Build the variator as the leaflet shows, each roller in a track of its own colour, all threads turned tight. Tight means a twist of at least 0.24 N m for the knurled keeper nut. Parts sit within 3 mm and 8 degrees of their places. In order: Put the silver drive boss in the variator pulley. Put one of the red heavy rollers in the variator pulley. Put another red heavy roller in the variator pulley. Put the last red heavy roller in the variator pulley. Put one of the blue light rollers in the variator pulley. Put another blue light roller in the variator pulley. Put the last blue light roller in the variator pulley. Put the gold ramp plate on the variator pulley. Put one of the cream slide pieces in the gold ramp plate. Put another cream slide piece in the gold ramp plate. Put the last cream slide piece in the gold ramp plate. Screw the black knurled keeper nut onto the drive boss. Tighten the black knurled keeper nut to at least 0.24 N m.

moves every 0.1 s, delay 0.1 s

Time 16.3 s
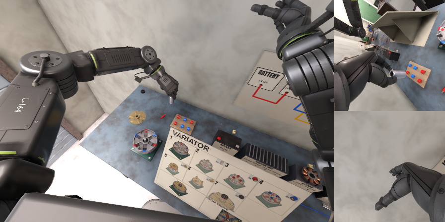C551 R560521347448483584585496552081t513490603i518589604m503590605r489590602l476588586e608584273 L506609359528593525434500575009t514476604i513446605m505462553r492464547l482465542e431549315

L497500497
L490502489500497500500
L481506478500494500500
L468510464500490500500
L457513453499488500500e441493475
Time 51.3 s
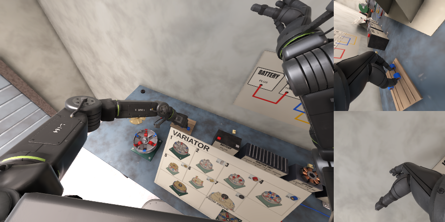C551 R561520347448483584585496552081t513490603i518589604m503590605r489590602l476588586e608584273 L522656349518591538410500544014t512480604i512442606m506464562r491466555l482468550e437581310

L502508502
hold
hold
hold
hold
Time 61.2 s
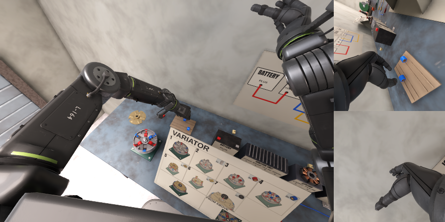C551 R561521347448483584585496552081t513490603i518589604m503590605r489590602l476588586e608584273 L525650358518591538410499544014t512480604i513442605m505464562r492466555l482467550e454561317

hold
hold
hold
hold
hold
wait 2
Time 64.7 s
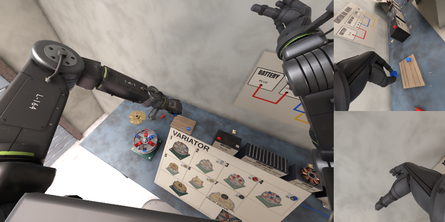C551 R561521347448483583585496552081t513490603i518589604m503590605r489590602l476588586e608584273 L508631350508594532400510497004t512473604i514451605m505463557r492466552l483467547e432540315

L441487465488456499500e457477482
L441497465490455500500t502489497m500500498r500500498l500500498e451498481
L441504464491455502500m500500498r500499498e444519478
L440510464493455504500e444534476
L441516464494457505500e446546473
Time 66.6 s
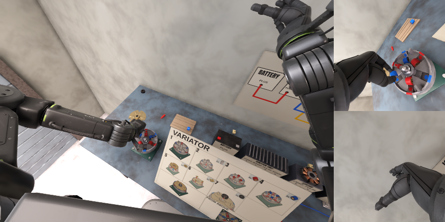C551 R561520347448483584585496552081t513490603i518589604m503590605r489590602l476588586e608584273 L468640326482598510452500412004t513473604i513450605m505462553r492464547l482466543e399559298

hold
hold
L500506498502500499500e499510497
L500513498503499498500e498519494
L499518498e498521494
L499518499
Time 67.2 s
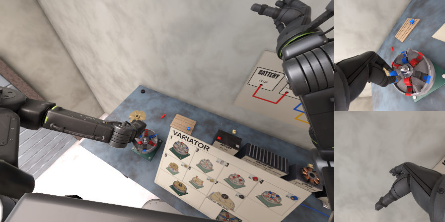C551 R561520347448483584585496552081t513490603i518589604m503590605r489590602l476588586e608584273 L469641326482598511452501412004t513473604i513450605m505462553r492464547l482466543e399561297

L500515499
L500511499
L500507499
L500503499
hold
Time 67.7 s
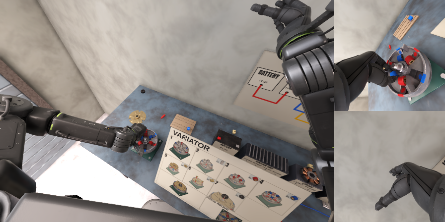C551 R561520347448483584585496552081t513490603i518589604m503590605r489590602l476588586e608584273 L469647326483598512453503412004t513473604i513450605m505462553r492464547l482466543e399566296

hold
Lt501492498i501508497l500499500
L500498499t500497499i500503499
Lt500501500i500499500l500501500
Lt500501500i500499500l500501500
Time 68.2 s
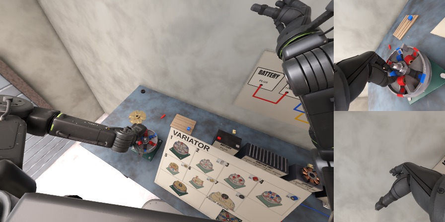C551 R561520347448483584585496552081t513490603i518589604m503590605r489590602l476588586e608584273 L469647326483598512453503412005t513474604i513450605m505462553r492464547l482465543e399566296

L500499499t500502500i500498500
L500497499t500502500i500498500
L500485499t500505500i499494500m500500501r500500501l501500501
L500470500t500504500m500501504r500502503l501500503
L501451505502500498500t500502500m500501503r500501505l500499504e488473495
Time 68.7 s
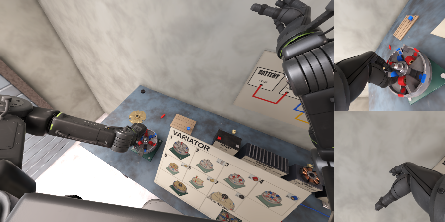C551 R561520347448483584585496552081t513490603i518589604m503590605r489590602l476588586e608584273 L469645326483598512453503412012t512478604i513445605m505462554r492465548l482467543e398564296

L502436512504501496500m500501506r500501503l500501504e485468491
L504427519506501493500r500500502l500501503e485465489
L505424524508501491500m500500504r500500502l501501502e484465487
L505423528509501490500
L506423530509502490500m500500502r500500502l500500501
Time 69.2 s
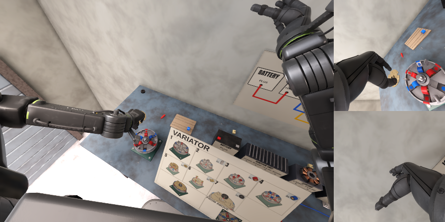C551 R561520347448483584585496552081t513490603i518589604m503590605r489590602l476588586e608584273 L470620333491598519453513413013t512479604i512442606m505464560r492466553l482467548e392551292

L506423530509502490500r500500502l500500501
L506424529509502490500l500500501
L505432526509501490500r500500502e495479491
L504444521507501492500
L503463514505501495500
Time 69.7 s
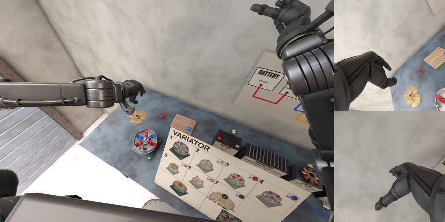C551 R561520347448483584585496552081t513490603i518589604m503590605r489590602l476588586e608584273 L473591345504595531454529416013t512479604i512442606m506464562r492466555l482467550e389542287

L502480507
hold
L500497500501500499500
hold
hold
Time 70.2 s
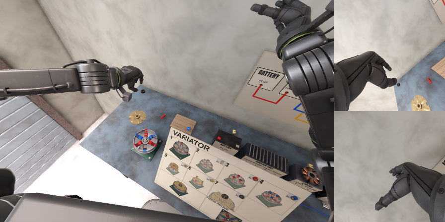C551 R561520347448483584585496552081t513490603i518589604m503590605r489590602l476588586e608584273 L473584348507594534454533418013t512479604i512442606m506464562r492466556l482467550e389541286

B499500499
B494501491
B485504475
B474507458
B466509444
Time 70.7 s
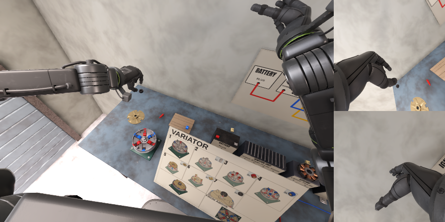C551 R561521346448483584585497552081t513490603i518589604m503590605r489590602l476588586e609584267 L473584347508594533454533417013t512479604i512442606m506464562r492466556l482467550e389541284

B460510436
B458511433
B460511435
B465510443
B473508456
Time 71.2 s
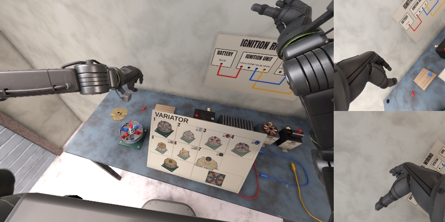C551 R561520347448482583585496552081t513490603i518589604m503590605r489590602l476588586e608584271 L473584349507594534454534418013t512479604i512442606m506464562r492466556l482467550e389541288

B483504472
hold
hold
hold
hold
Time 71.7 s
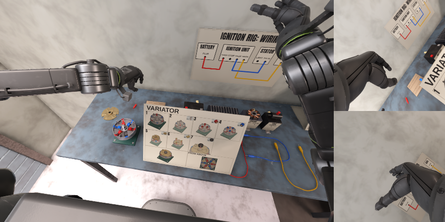C551 R561521347448483584585496552081t513490603i518589604m503590605r489590602l476588586e608584273 L473584349508594534454533418013t512479604i512442606m506464562r492466556l482467550e389541287

hold
hold
hold
hold
hold
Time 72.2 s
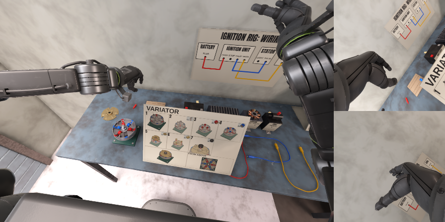C551 R561520347448483584585496552081t513490603i518589604m503590605r489590602l476588586e608584274 L473584348508594534454534418013t512479604i512442606m506464562r492466556l482467550e389541287

hold
hold
hold
L503495503501507503500t500501500
L507491510502514505500
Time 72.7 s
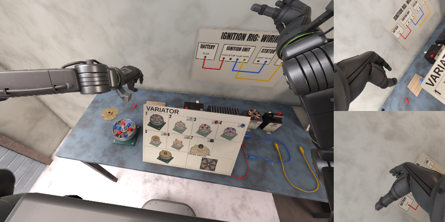C551 R561520347448483584585496552081t513490603i518589604m503590605r489590602l476588586e608584273 L473584348508594534454533418013t512479604i512442606m506464562r492466556l482467550e389541287

L512487518504523509500
L516485523505530512500
L518486526506534514500
L519488528506537514500
L519499530507537515500
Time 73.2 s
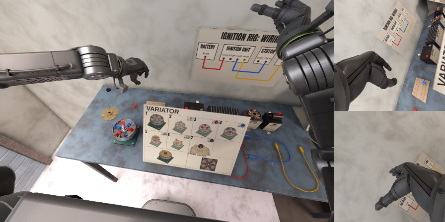C551 R561520347448483584585496552081t513490603i518589604m503590605r489590602l476588586e608584273 L478580356506593535424527440014t512480604i512442606m506464562r492466556l482467550e394534291

L519513530507537515500
L517534527506532513500
L515554521505527511500e527528529
L511568515504521508500e523536525
L508576511504516506500e521540521
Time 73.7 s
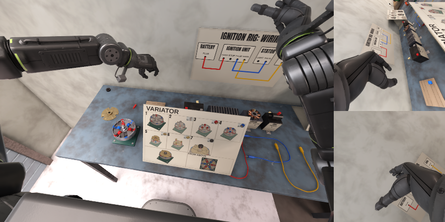C551 R561520347448483584585496552081t513490603i518589604m503590605r489590602l476588586e608584273 L484588367505592539403515478014t512480604i512442606m506464562r492466556l482467550e403536300

L506579508503513506500
L505579506503511505500
L505579506502511505500
L505580506502511505500
L505579506502510505500e529557507
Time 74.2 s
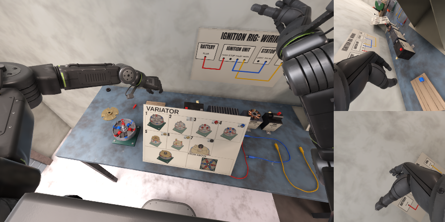C551 R561520347448483584585496552081t513490603i518589604m503590605r489590602l476588586e608584273 L487621372506591541400507499014t512480604i512442606m506464562r492466556l482467550e413558308

L504576506502509505500e532555504
L504566506502508504500e532549501
L503555506501506503500
L502539505
L501526504
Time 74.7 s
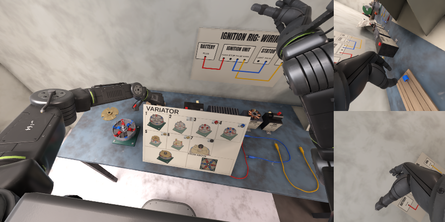C551 R561520347448483584585496552081t513490603i518589604m503590605r489590602l476588586e608584273 L489647375506591541401501511014t512480604i512442606m506464562r492466556l482467550e424576308

L500514502501501501500
hold
hold
hold
hold
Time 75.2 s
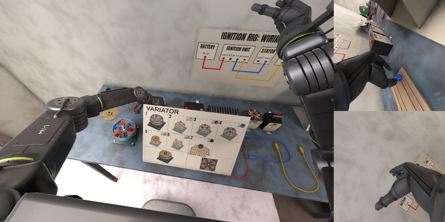C551 R561520347448483584585496552081t513490603i518589604m503590605r489590602l476588586e608584273 L489653376505591542401500512014t512480604i512442606m506464562r492466556l482467550e427579308

L500507502502499500500
L501514506503499500500
L501518507
L500517506502500500500
L500512504
L500509502
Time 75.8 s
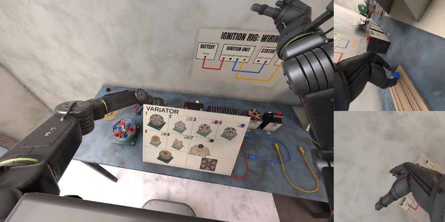C551 R561520347448483584585496552081t513490603i518589604m503590605r489590602l476588586e608584273 L490658379505590544401500511014t512480604i512442606m506464562r492466556l482467550e432584307

hold
hold
hold
hold
hold
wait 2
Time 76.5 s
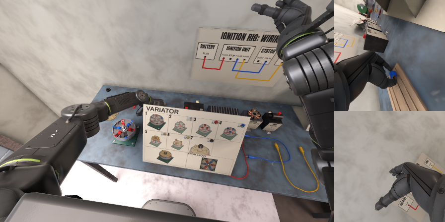C551 R561520347448483584585496552081t513490603i518589604m503590605r489590602l476588586e608584273 L490660380505589544401500511014t512480604i512442606m506464562r492466556l482467550e434586307

L500498499
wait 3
Lt500498500i500504500
L500498499501500499500t501496500i501506500
Li501506500
Lt500496500i501506500
Lt500497500i501506500
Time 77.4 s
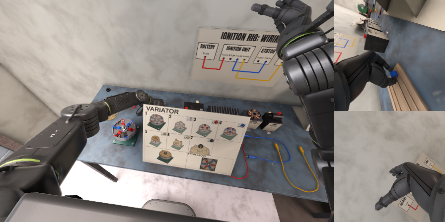C551 R561520347448483584585496552081t513490603i518589604m503590605r489590602l476588586e608584273 L490660380506589545401500511007t513476604i513448606m506464562r492466556l482467550e434586307

L499497499t500497500i501506500
L498484497499500500500t500499500i500503499
L495469494498499500500t500495499i500506498r500500499e478476505
L487451486495497499500t501490497i501510496m500500498r500500497l500500498e460461504
L478440476492494498500t501487496i502511495m500500497l501500498e448451500
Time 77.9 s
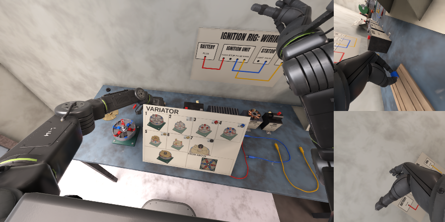C551 R561520347448483584585496552081t513490603i518589604m503590605r489590602l476588586e608584273 L489652379505590544401501510005t513475604i513452606m506464562r492466555l482467549e427580308

L469437466488491496500e440448491
L462439458485489496500t501487497i502512496m500500497r500500498l501499498e440449484
L455449451482487496500m500500497r500500498e441456475
L451461445480485496500r500500498l500500498e443464467
L447477441478484496500t501488496m500500497r500500498l500500498e446474460
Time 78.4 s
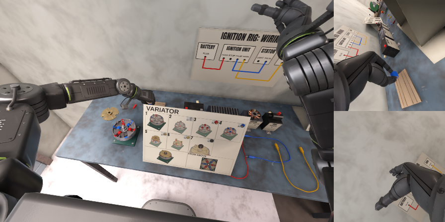C551 R561520347448483583585496552081t513490603i518589604m503590605r489590602l476588586e608584273 L476632365504595530400506497004t513474605i513452606m506464557r492466552l483467547e408563304

L445491439477483497500
L444504438476482498500m500500497r500500498l500500498
L446513440477482499500
L453521448480485500500m500499498r500499498l500499499
L463526458484488501500
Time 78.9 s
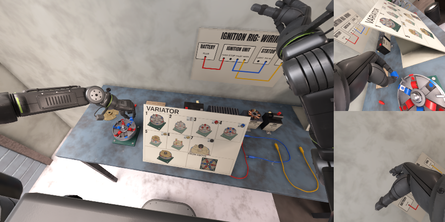C551 R561520347448483583585496552081t513490603i518589604m503590605r489590602l476588586e608584273 L454632339504600500405504470004t513474604i513452606m506463553r492466549l482467544e386556283

L476526472489492501500
L487521485
L495513493r499499499l500499499
hold
hold
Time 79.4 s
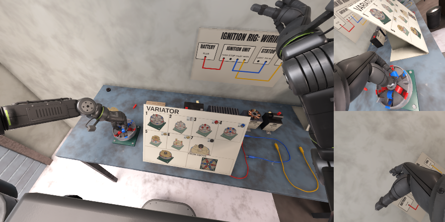C551 R561520347448483584585496552081t513490603i518589604m503590605r489590602l476588586e608584273 L447639332504600491407500463005t513474604i513452606m506462553r492465547l482465543e384558279

hold
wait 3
L501500500
hold
hold
L501499499
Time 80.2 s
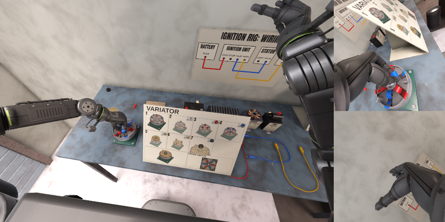C551 R561520347448483584585496552081t513490603i518589604m503590605r489590602l476588586e608584273 L448640332504600491407500463005t513474604i513452606m506462553r491464547l482465543e384558280

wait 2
L502506500499499502500
L503513501498498504500e509500514
L503517501498498505500
L502517500
L501514499
